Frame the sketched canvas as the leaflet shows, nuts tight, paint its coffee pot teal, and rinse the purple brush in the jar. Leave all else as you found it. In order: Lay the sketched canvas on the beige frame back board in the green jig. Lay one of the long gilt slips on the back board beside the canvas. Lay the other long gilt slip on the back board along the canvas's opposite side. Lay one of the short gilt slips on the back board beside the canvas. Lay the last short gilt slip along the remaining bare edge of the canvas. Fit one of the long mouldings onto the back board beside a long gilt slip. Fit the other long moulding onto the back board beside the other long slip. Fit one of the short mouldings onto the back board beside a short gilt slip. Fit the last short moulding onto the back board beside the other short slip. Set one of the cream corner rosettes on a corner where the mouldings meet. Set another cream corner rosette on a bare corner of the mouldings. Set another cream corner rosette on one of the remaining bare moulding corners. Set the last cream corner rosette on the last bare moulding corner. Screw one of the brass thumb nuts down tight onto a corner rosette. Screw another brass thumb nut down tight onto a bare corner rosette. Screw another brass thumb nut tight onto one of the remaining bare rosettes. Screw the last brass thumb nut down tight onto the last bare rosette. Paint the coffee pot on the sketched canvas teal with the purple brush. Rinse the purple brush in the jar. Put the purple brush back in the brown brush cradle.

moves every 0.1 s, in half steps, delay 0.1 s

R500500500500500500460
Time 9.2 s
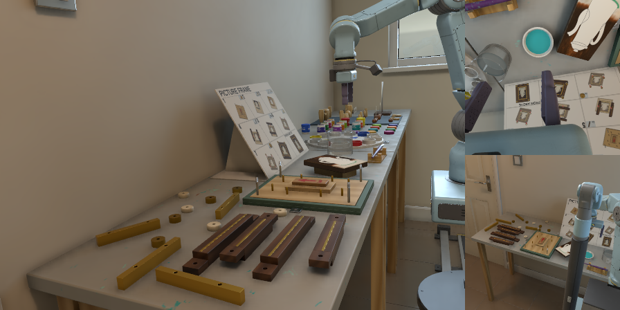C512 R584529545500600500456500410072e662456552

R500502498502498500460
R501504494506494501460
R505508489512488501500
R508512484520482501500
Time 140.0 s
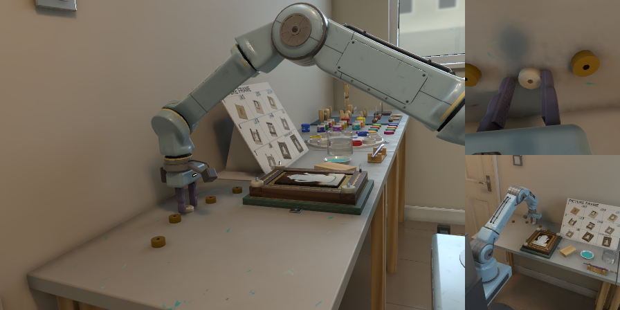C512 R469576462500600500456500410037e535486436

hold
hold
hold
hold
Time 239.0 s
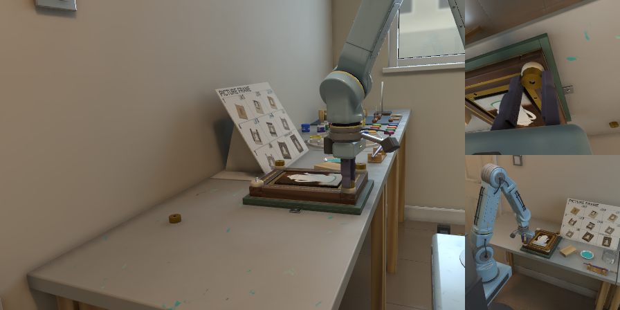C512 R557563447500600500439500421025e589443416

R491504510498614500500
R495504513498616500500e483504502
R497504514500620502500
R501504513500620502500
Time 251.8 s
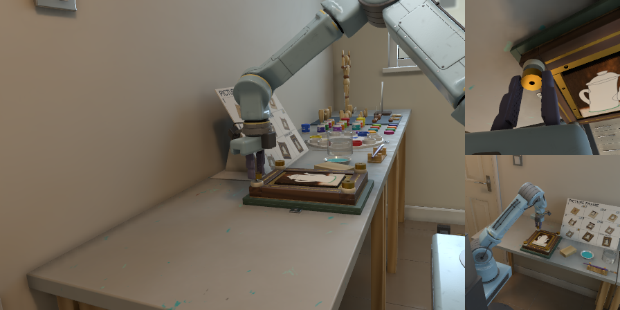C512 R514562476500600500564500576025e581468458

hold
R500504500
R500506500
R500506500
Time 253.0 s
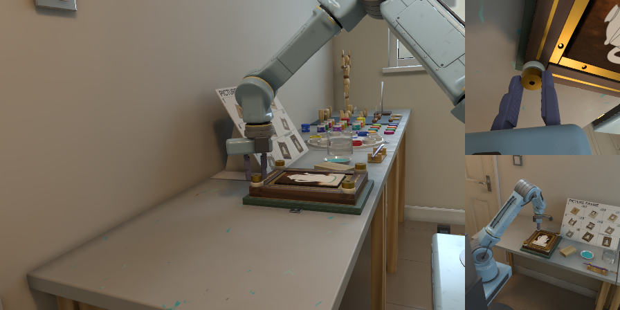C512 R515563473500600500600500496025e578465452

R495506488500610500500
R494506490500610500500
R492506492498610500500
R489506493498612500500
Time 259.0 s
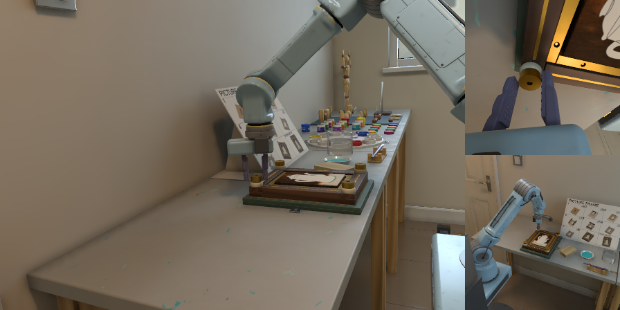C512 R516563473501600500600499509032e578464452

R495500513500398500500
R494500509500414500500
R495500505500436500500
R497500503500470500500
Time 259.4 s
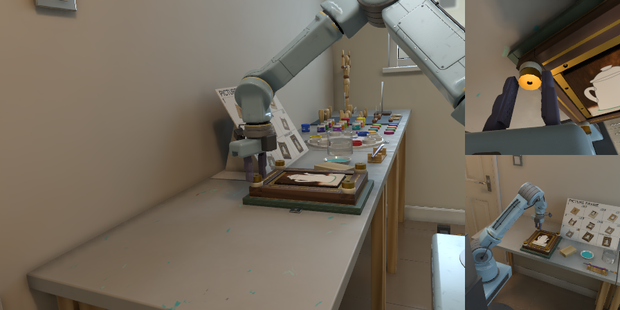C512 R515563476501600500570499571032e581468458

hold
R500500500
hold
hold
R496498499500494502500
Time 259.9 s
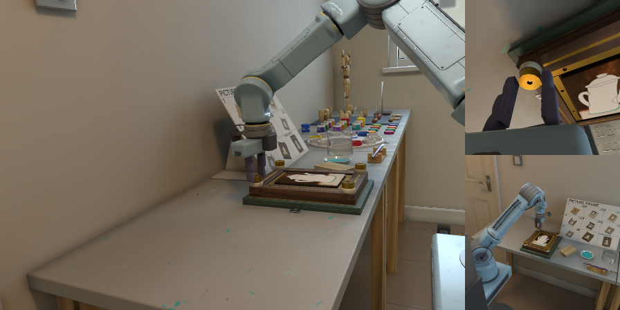C512 R514563476501600500564499576032e581469458

R494498499498488501468
hold
R500500500500498500500
hold
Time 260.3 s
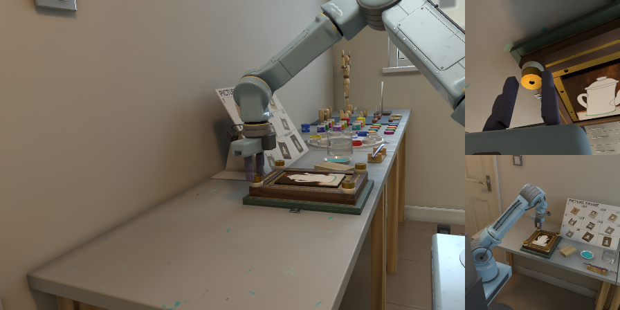C512 R514563476500600499560501580032e581469459

hold
hold
hold
hold
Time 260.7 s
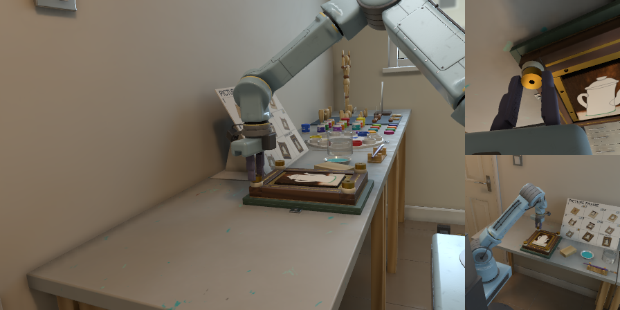C512 R514563476500600500560500580026e581469459

R500500500500504500500
R502500499500524500500e500500498
R505500497500548500500
R506500493500576500500
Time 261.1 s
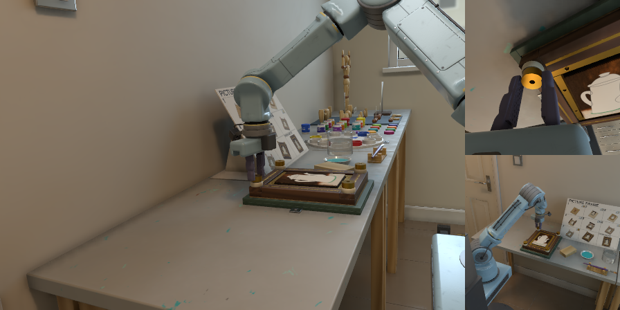C512 R514563476500600500570500572025e581469459

R506502491498594500500
R505502489498602500500
R501502488500606500500
R499502487500608500500
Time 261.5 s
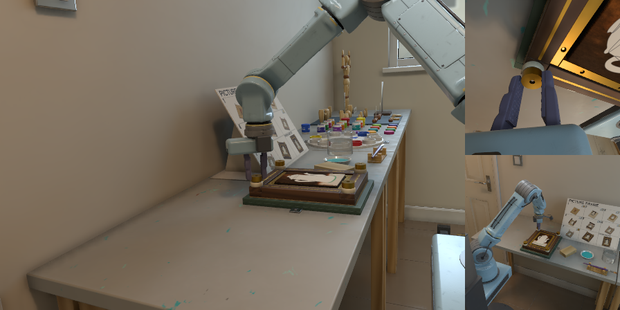C512 R515563474499600500600501510025e579465454

R497502487498610500500
R495502488498606500500
R492502490499608498500
R490502491499610498500
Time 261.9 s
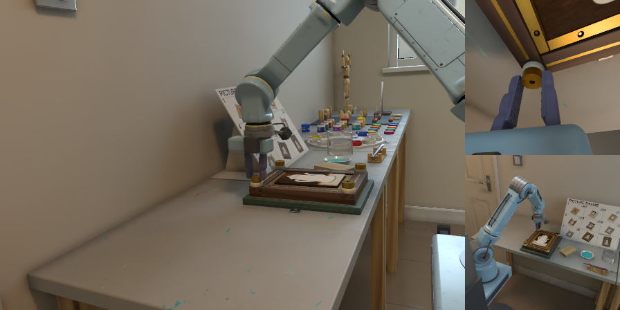C512 R514563471499600500575501433025e574462446

R489502493498610500500e473496477
R487504495498612500500e472498479
R486504499498612500500e471500476
R487504501498612500500e469502476
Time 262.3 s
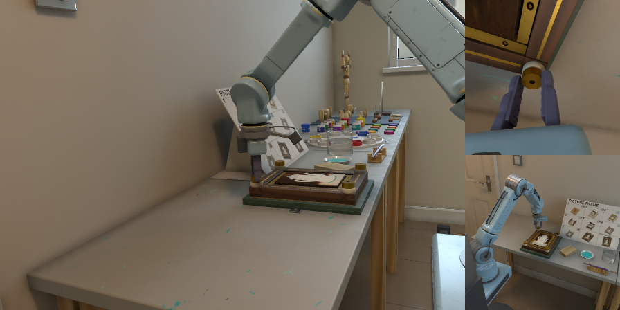C512 R512563470499600501500501400025e568460440

R487504503498612500500e469504478
R488504505498614500500e470506480
R490504508498612500500
R491504510498612500500
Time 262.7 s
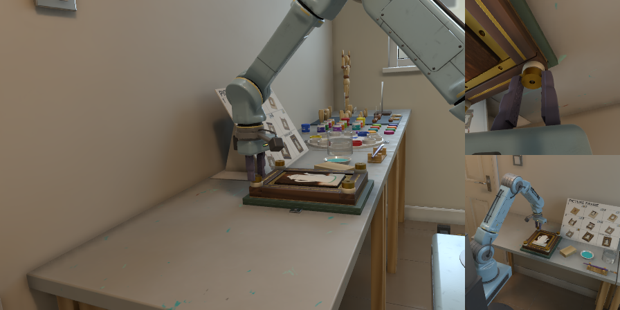C512 R509563471500600501425501434025e562460434

R493506511498614500500
R497506512498614501500
R499506512498614501500
R501506513498614500500
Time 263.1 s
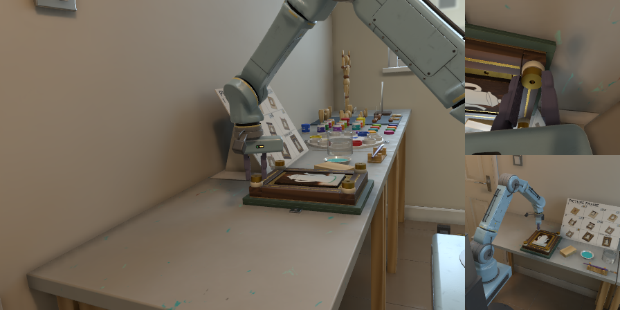C512 R509563474500600501401500515025e556462429

R505506512498612500500
R508506510498612500500
R508506508500614500500
R511506505500616500500
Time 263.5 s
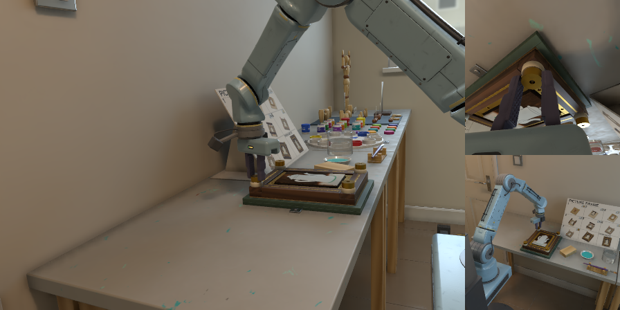C512 R510563476500600500446500584025e551463424

R512508503500612500500
R512508501498612500500
R511508497498614500500e476512473
R512508495500612500500
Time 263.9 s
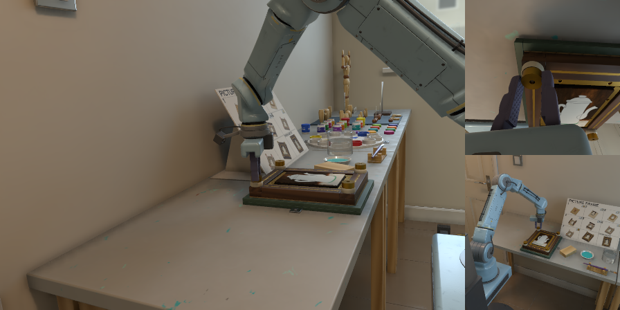C512 R513563476500600500528500596025e545465418

R510508492498614500500
R508508492498600500500
R504508493500578498500
R501508494500550498510
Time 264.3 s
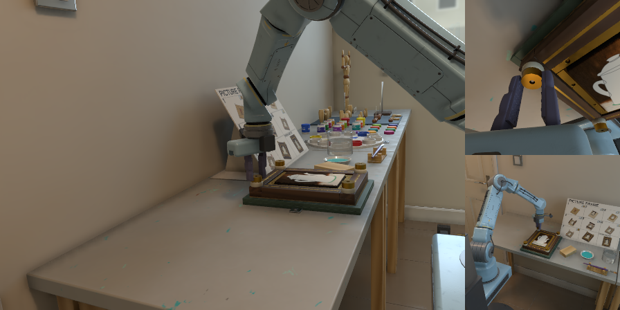C512 R515562475499600500588501548025e540468411

R500508498500522498507
hold
hold
R500502502498482500500
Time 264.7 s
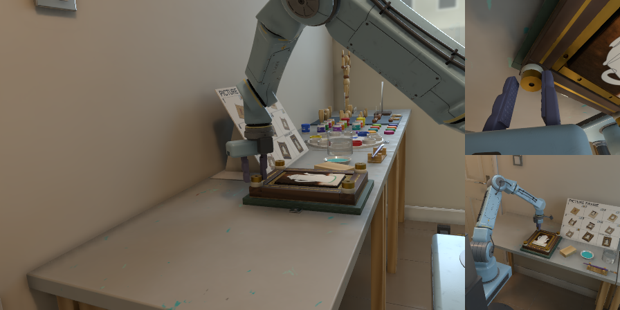C512 R515563475500600500594500533032e537470408

R499500504500452500500
R498500510500422502500
R493500511500398500500
R489500512500386500500
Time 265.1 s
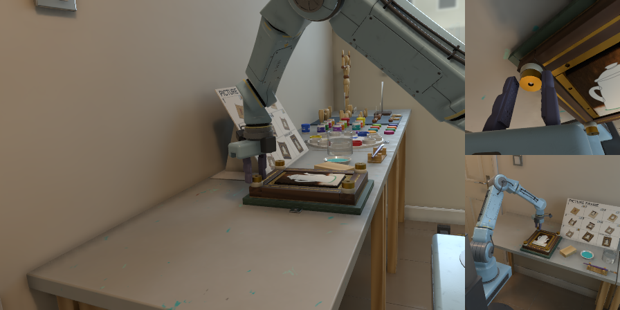C512 R514564476500600500572500570032e540468412

R486498507500382500500
R486500505500380502500
R484500500500382502500e532488537
R484500496500384500500
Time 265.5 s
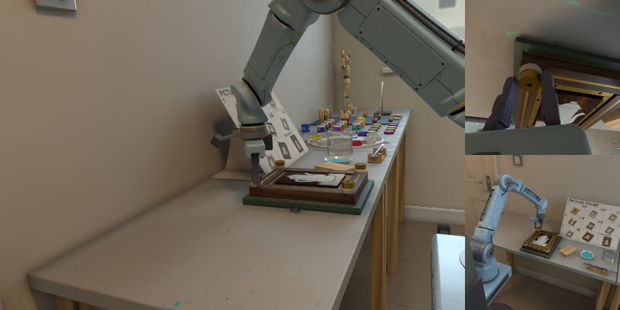C512 R511564477500600500491500600032e546465420

R485498492502382500500
R488498489500384500500
R491500487500382500500
R493500488500384500500
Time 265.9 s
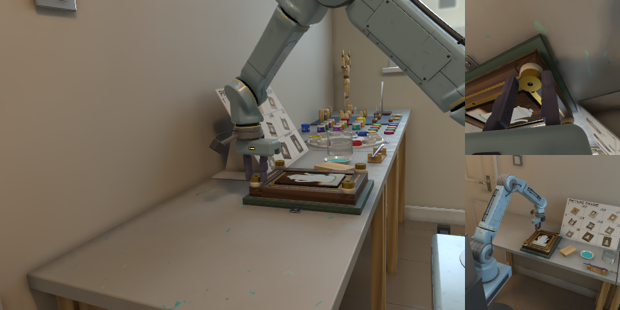C512 R509563475500600500417501556032e552463426

R498500485500380500500
R502500484500384500500
R504500484502384500500
R506500485502384500500
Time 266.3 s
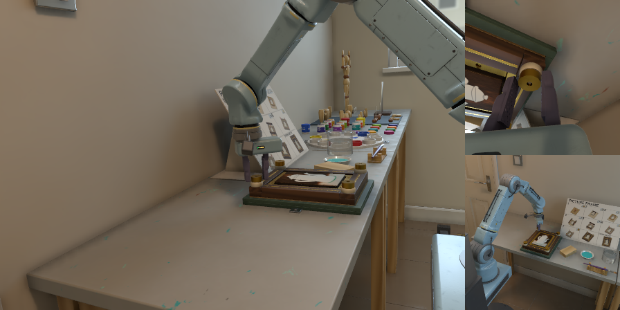C512 R508563472501600500404501471032e557462431

R509500488500380500500
R513498491500380500500
R514498493500382500500
R515500498500386500500e535500534
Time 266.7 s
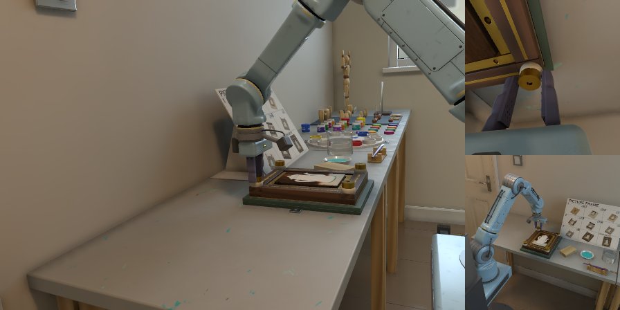C512 R510563470500600501464501407032e563461436

R516500500500386500500
R516500504500390502500
R513500505500390502500
R512500509500388500500
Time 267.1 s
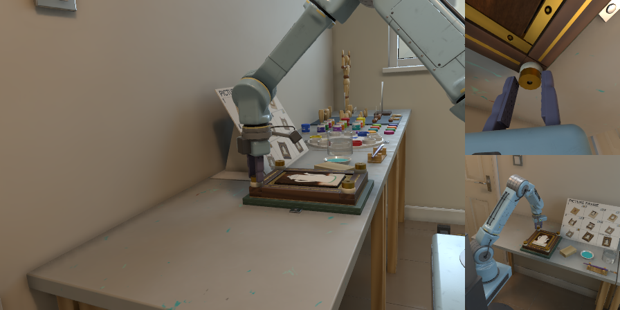C512 R513563470500600500547500412032e571461442

R510500511502390500500
R507500512500392500500
R505500514500392500500
R500500515500392500500
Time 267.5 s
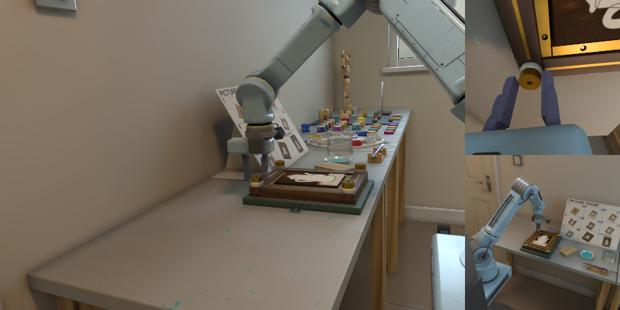C512 R515563472500600500597500475032e576463449

R499500514500396500500
R497500514500398502500e522524536
R495500511500406502500e526532546
R496500509500416500500e521530540
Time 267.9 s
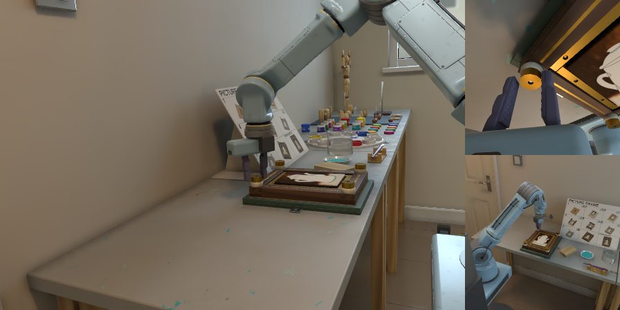C512 R515563475500600500586501550032e581467456

R496500507500442500500
R497500503500476500500
hold
hold
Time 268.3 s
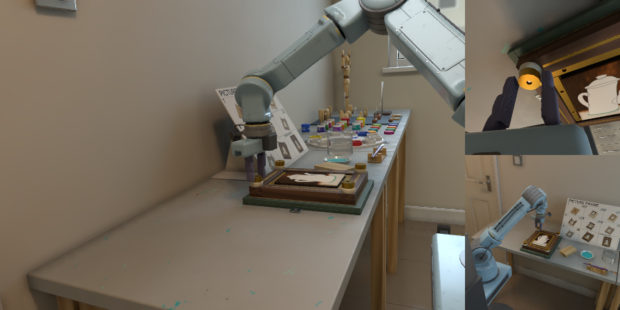C512 R514563476500600500564500577032e583471462

R500500498500500500500
hold
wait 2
R498500500500492500500
R497500497502486500468
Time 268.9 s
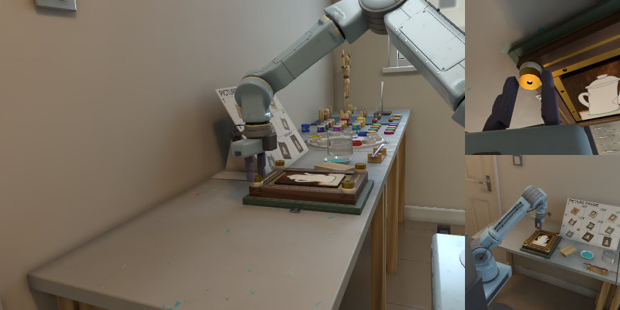C512 R514563476500600500564500577032e583471462

R497500497502490500500
R498498500500496500500
hold
hold
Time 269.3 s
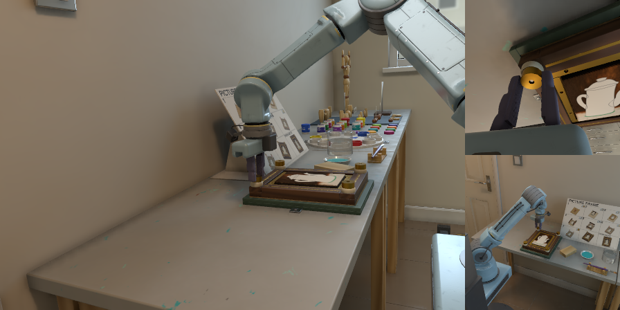C512 R514563476500600500559500581026e583471462

hold
R500500502500504500500
R502500500500524500500
R503500497500548500500
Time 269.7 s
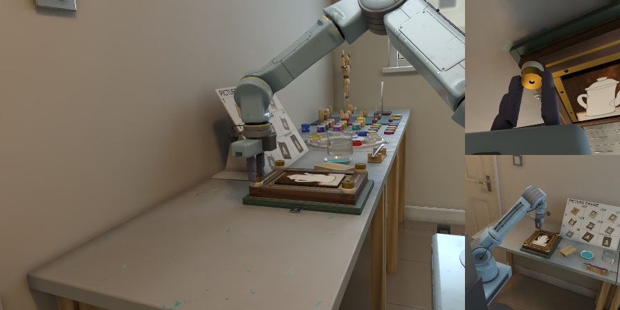C512 R514563476500600500561500579025e583471462

R505500495500574500500
R504500493500594500500
R504500491500602500500
R502500490498602500500
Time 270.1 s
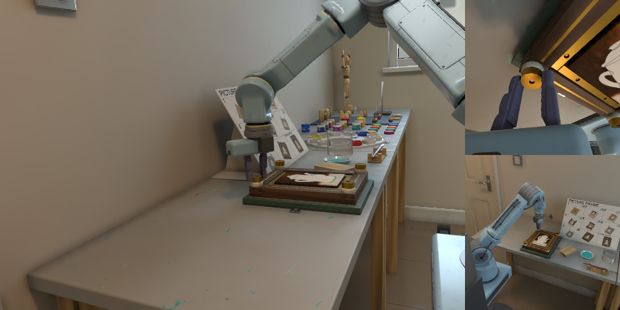C512 R515563474500600500595500531025e581468458

R501500490498604500500e486486476
R497500489500604498500e484488475
R496502491500604498500e478486472
R494502490498606500500
